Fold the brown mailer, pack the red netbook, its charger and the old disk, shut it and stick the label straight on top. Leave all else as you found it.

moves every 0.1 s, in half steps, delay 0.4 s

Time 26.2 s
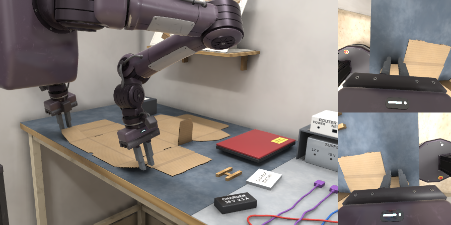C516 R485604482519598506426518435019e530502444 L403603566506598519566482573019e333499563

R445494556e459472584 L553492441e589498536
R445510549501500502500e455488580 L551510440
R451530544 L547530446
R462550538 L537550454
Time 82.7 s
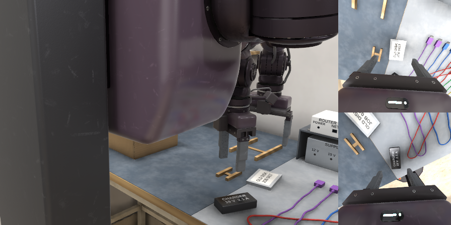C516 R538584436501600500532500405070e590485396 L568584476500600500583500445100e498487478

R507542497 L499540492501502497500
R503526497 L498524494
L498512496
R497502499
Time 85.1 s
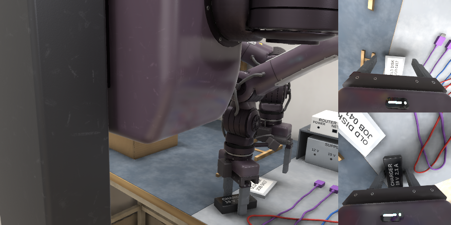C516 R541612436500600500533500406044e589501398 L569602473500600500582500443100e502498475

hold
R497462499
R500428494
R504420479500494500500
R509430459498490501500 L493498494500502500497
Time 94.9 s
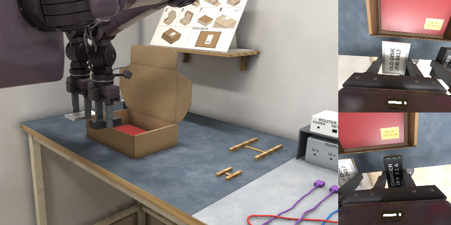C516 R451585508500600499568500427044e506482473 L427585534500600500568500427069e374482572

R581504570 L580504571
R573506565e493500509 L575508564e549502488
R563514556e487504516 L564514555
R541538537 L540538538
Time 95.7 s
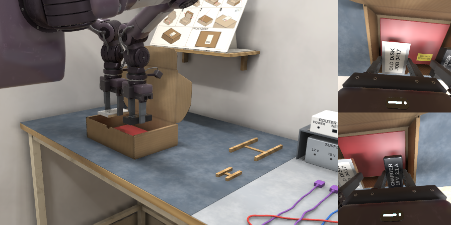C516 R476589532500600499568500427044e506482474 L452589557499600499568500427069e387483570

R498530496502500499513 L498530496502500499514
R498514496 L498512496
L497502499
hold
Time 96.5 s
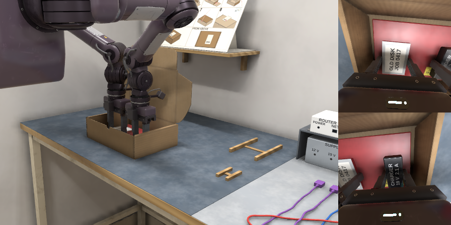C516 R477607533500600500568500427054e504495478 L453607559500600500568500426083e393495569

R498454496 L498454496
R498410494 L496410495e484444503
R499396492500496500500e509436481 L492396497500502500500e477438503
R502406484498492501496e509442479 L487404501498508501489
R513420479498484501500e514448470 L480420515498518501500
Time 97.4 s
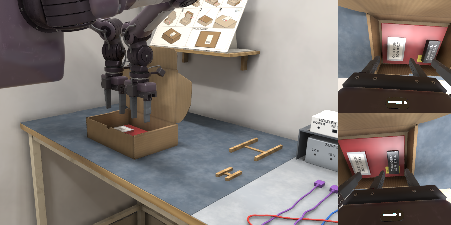C516 R478582530500600500573500432057e508479471 L450582560500600500562500422077e384480570

R530452463500464500492 L463452535500536500490
R533456469500464500500 L470456537499536498500
R533460475500464500500 L476458536499536498500
R532462484501466502500 L485462537498536496497
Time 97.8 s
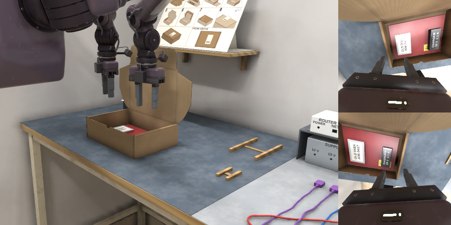C516 R485571523500600500589500454045e512470460 L442571568500600500540500408053e373472570

R531466491503466501500 L493468535497534493500
R532470499503466501500 L499472535496534491500
R533474506503466501500 L508476534495534489500
R531476511505466502500 L514480533495532487500
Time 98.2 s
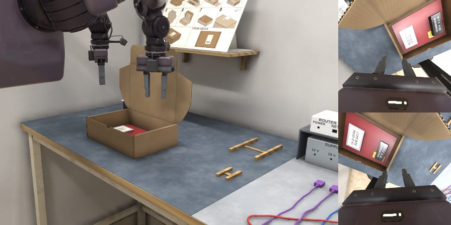C516 R492562518499600501598501480042e514464451 L437561576502600499513498401039e365468569

R530478515505466502500e493486499 L518482533495532487500
R531480517505466502500e492488506 L519482531495534487500
R532480519505466502500e492492508 L518480532495534487500e517508504
R531480517506466504500 L518480532494532485500
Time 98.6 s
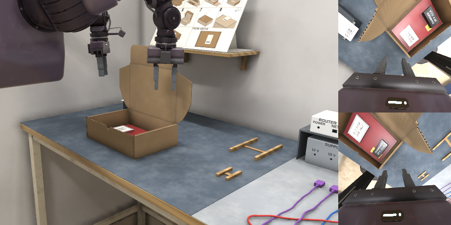C516 R499556519498600503600502503042e514461448 L438557583509599494490495401039e362467568

R531480517505466502500e498502510 L519482531494532485500
R531480517505468502500e501510513 L519482531495534487500
R531480517505468502500 L519482531495534487500
R531480517505466502500 L517482530494532485500
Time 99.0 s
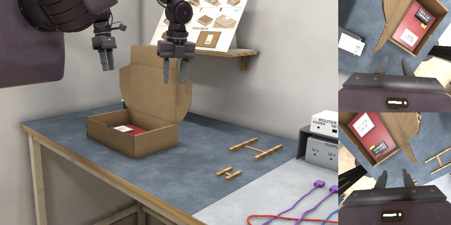C516 R506552523495600506596503529042e512458447 L442553591516598486465493407039e363468569

R529480518505466502497e494504522 L516482528494532485500
R526486515505470502500 L515488524495530489500
R520498511503476503493 L516498517496524491495
R510518509503484501500e501520523 L514516503497516493500
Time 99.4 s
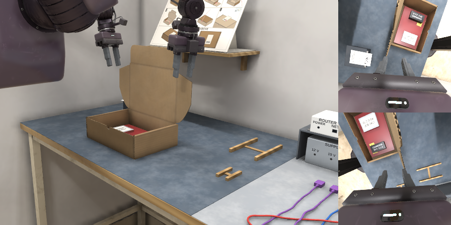C516 R514547528490599508583504556042e511458449 L447549600523594475439494421039e372467568

R500536504502492499489 L513532490498508496490
R494546500 L510542483
R492544501 L509542481
R494528500 L505526485
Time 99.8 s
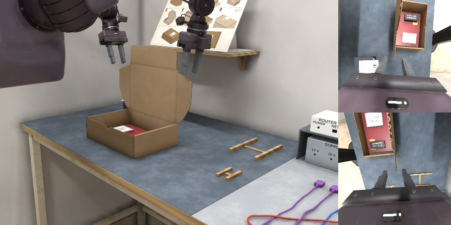C516 R518547532487599509571503570034e511460452 L451549604524591467425496434039e381469567

hold
hold
R498498496500500500469 L497496497502498499470
hold
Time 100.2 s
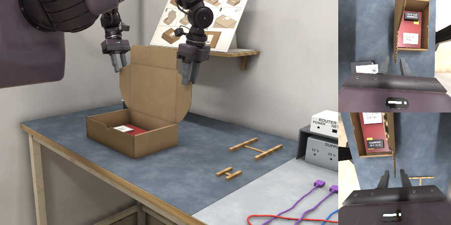C516 R517556533487599508570503571031e513464454 L453557602524591467424496435029e382473569

L499498498500500500500
L498500496
L498500496
hold
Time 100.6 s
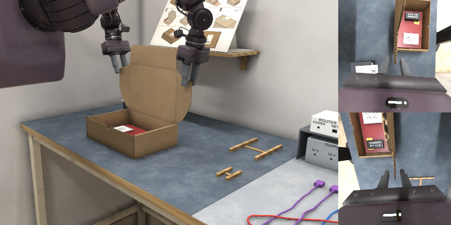C516 R517556533487599508570503571031e513465454 L453557601525591468425497434029e380473569

R498498494
hold
hold
R492498490500518500500 L491498489501482502500
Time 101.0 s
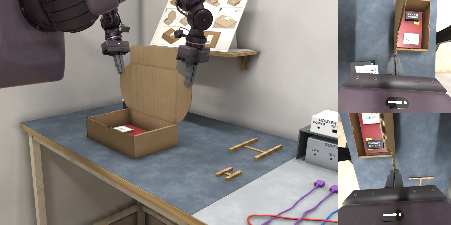C516 R517556533487599509571503571002e513465454 L453557601525591467424497435002e381473569

R483498485498536501500 L486498482501462502500
R478498483498542501500 L484498477501456502500
R479498485500544500500 L485498476498458501500
R479498487500544500500 L488498477500458500500
R478498490500542500500 L490498476499456498500
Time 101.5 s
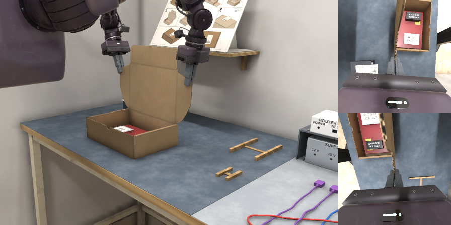C516 R516556533488599510577503563002e514465452 L452557601527592471431497427002e372474570

R476498490500542500500 L491498473499456498500
R475498491502544499500 L492498471501456497500
R473498492501544497500 L492498471501456497500
R473500492501542497500 L492500471500458496500
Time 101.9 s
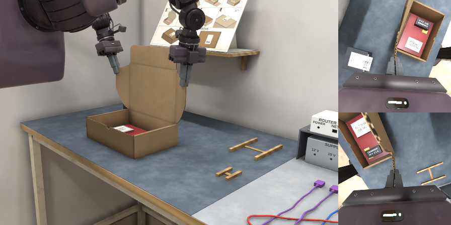C516 R512556530493599513594502535002e517467447 L449557596535592483459499409002e357477571

R474500494504542498500 L495500472500458496500
R472500496504542498500e496500512 L498500470502458495500
R473502498504542498500 L498502470501458493500
R473502498506542498500 L500502470501458493500
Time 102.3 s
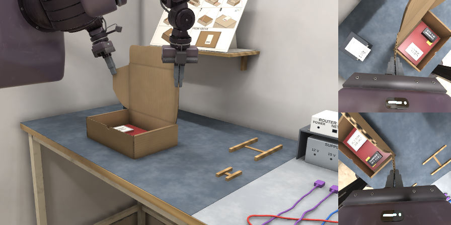C516 R507556528500599516600499502002e518469445 L447557591540592497492501400002e347481570

R471502499506542498500 L500504470501458493500
R471504499507542497500 L500504470502460490500
R471504499509540496500 L500506470502460490500e517496504
R471506499511540495500 L500506470504460488500
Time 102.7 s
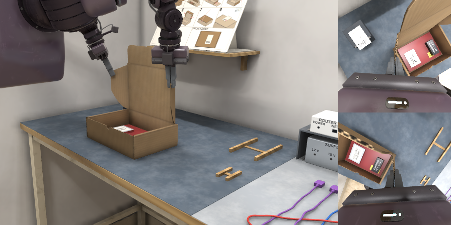C516 R502557528508598518595498469002e517469447 L446558585542590513524503403002e344482569

R468510496515538494500 L498510468506462484500
R466514492518532490500e483488531 L492516466509468481500
R464522482521522483500e474476537 L486524467513478475500
R464528476523512477500e476488541 L480530467517488473500
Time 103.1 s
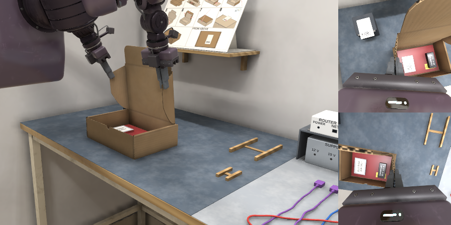C516 R496558528518596521580498440002e516470452 L446559579542586529554503416002e346482570

R472526479516504482500e482502536 L481528475516496480500
R481518486511500489500 L487520484511500489500
R486514488508498492500 L492516486505502491500e463528489
R489514489506498493500e482498525 L493516488505502491500e462528488
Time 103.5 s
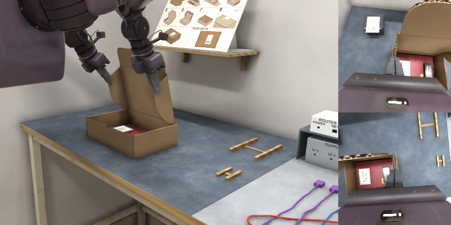C516 R491561526532590529566501425002e513467457 L445562573546576545570500429002e347485571

R486514488506498493500e476492530 L494516485506504493500e471522488
R486514488506498493500e474494531 L494516485506504493500e482518493
R489512489505498496510e478498525 L490512491504502494500e490512496
R492506492 Le493506499
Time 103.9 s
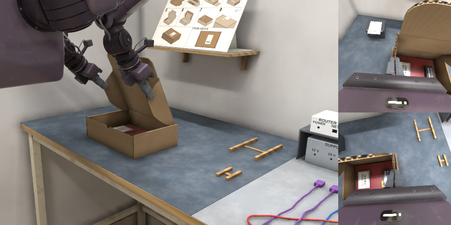C516 R486566523544581539564502423002e507467466 L442567569555563555572498431002e337494568

R495502493498498501500 L496502495500500500500
R496500495
hold
hold
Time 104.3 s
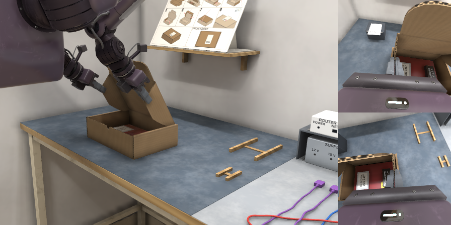C516 R485568521548576544564503424002e502466471 L440569568558557558571498430002e334496567

R499498498500500500511
R498498496e496490500
Re492488501
hold
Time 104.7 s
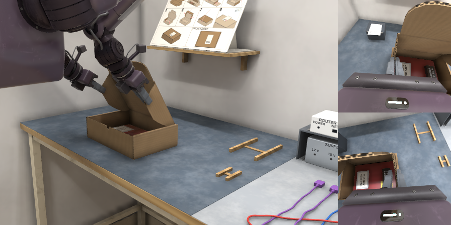C516 R484568521548577543565502424012e502466471 L440569568558557558572498430002e334496567

R494490492
R484470483e484466494
R491452473498498505485e493440462
R516438465495496513500e536444400
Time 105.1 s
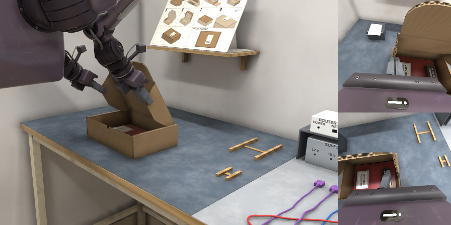C516 R484568521548576543565503424023e501464472 L440569568558557558571498430002e334496567

R535428470493494518477e565462356
R538422486493492525500e559484347
R527418508490494528500
R514420529488496529500
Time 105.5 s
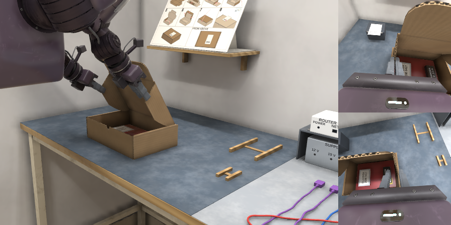C516 R483560517545578543566503425023e502454461 L440569568558557558571498430002e334496567

R492434547489496526500
R467460561491496521500
R449484569494498516500e475490569
R438500565496500510500
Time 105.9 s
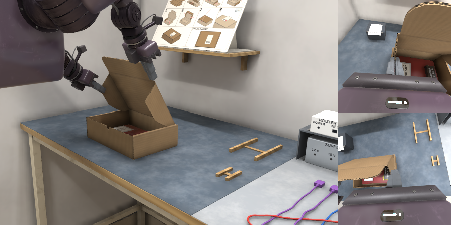C516 R490543517527588539568511427000e511452435 L440569568558557558572498431002e334496567

R439510545499500507500
R448518511
R461524484499498503500
R467530473497498503500
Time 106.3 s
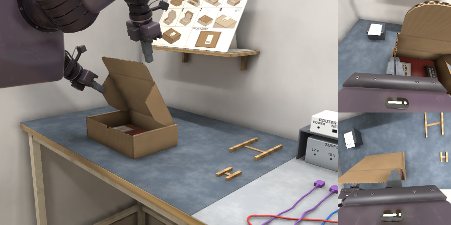C516 R482536531513593533567516428000e506450447 L440569568558557558572498430002e334496567

R471536471496500506500
R474544474496498506500
R481550480496498506500
R489554485494498507500e506522519
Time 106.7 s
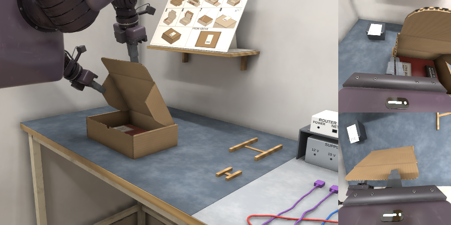C516 R472540533511594532567517428000e505451453 L440570568558557558571498430002e334496567

R494544490
R497524493
R497510493
R499504492498500501500
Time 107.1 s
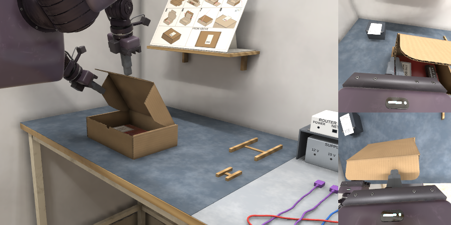C516 R467550529507595529567518428000e506455456 L440570568558558558571498430002e334496567

hold
R500504494
L498496496500500500510
L497496497500500500507
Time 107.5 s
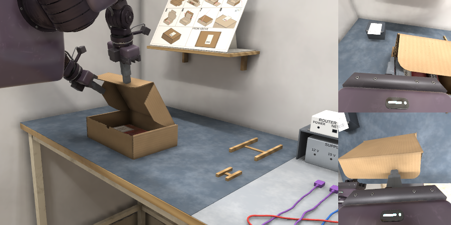C516 R467554529505596528567517428000e506456457 L440570568558558557571498430002e334496567

L494496496500500500514e490508496
L493498494e488512496
L486498487e481514491
L471488477e459516474
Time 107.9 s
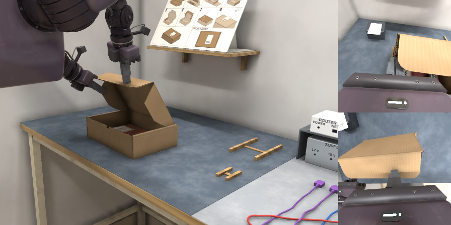C516 R467554529505596528567517428000e506457457 L440570568558558557571498430002e333496567

L468482476496502502500e446510470
L482484488493504503500
R504502498500500500500 L484490504490504508495
L484492513489502509500
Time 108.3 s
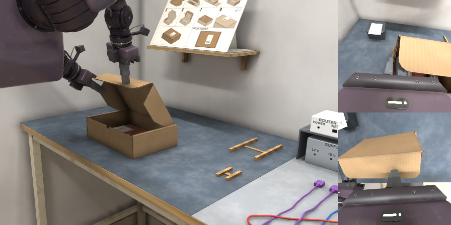C516 R466554528505596527567517428000e506457457 L437569567558558557571498430008e327499563

L483492516487502510484
R506504500 L485486521483504516500
R506508500 L487478531474506522500
R506510500 L503470533471506523500
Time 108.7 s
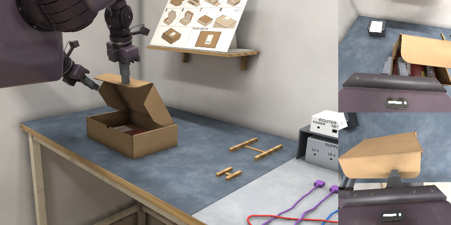C516 R466554528505596527567517428000e506457457 L433565565557563552570496428016e320497558

R506510500 L522462532468504522500
R506512500 L537456530468504522500
R507512501 L544454527469504519500
L553460508471504519500
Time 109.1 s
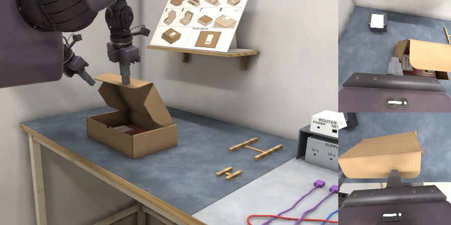C516 R466555528505596527567517428000e507457458 L430562572551577539568492427000e323493561

R504504498 L560472483473504518500
L568486456475506517500e611464521
L574498439478506516500e609458511
L564518447488504512500e593474504
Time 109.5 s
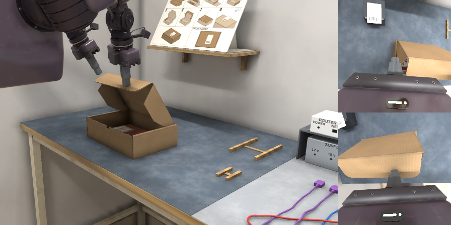C516 R467556529505596527567517428000e507458458 L436554578541589520567486427000e335488567

R503504497 L549536466493502505500e566500503
R496520491500500500500 L516536476496500502500
R489538485498500501500 L486526478
R487546484496500502500 L475520476
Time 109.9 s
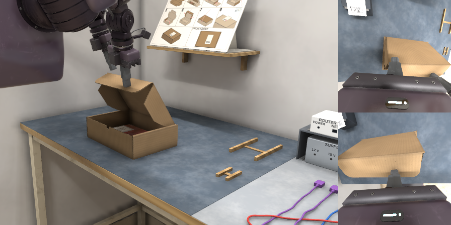C516 R467557529505596527567517428000e507458458 L453551569528596499567480428000e362478572

R489548483 L475520476
R493550488499500503500 L477522477
R495550489497500503500 L481524480
R496550491e500526520 L481526480
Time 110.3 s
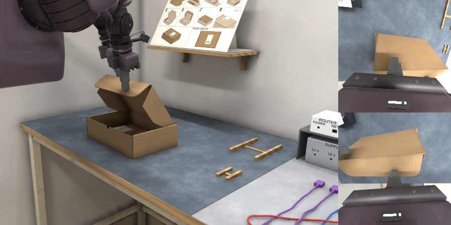C516 R465562527504596527567517428000e507461461 L455558564526596497567479429000e363481572

R499552492498500501500e498526520 L479528481
R500552496 L478532479
R500550496 L480534478
R500548496 L481536480
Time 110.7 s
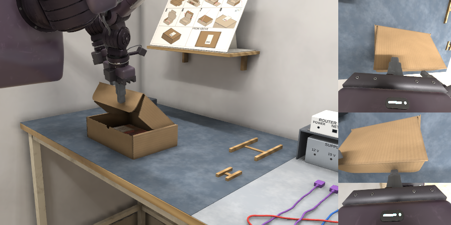C516 R462572524501597525567517428000e508467464 L450563559527596497567479428000e360484573

R498546494 L481540480
R494536490 L483542481
R489522483 L484544483
R481496475 L487540486
